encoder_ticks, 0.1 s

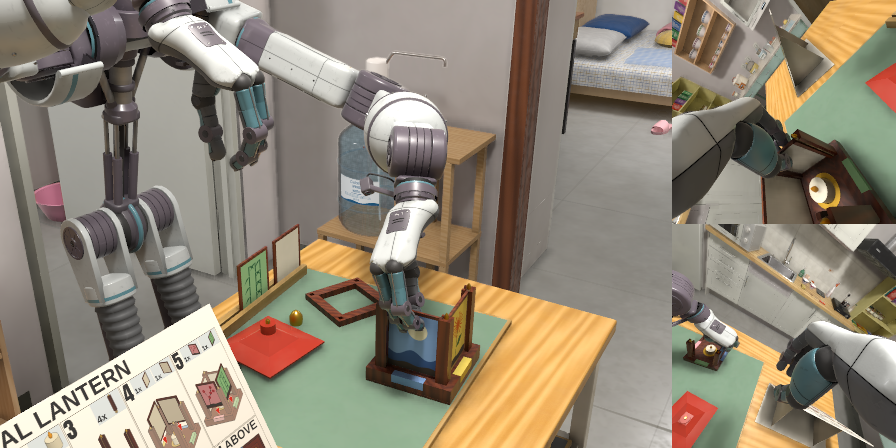R joints 115 68 -86 107 78 -77 40, 677 -368 418, 1 0 -100, 100 1 1, 26, tips 21 35 153, 33 81 155, 9 81 155. L joints 80 11 -69 67 71 -54 -35, 838 -175 134, 33 0 -95, -18 98 -7, 2, tips 21 -46 153, 33 -68 155, 9 -69 154. Torso joints 559. Base. Camera 1347 -1025 734, -55 72 -41, 80 60 -1
3357,2818,1069,3262,2933,1172,2501,26,21,35,153,33,81,155,9,81,155,2953,2169,1262,2814,2856,1439,1649,2,21,-46,153,33,-68,155,9,-69,154,559,0,0,2048

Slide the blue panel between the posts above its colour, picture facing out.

3358,2818,1069,3263,2933,1172,2501,26,21,35,153,33,81,155,9,80,155,2953,2169,1262,2814,2856,1439,1649,5,21,-43,153,33,-71,155,9,-73,154,559,0,0,2048
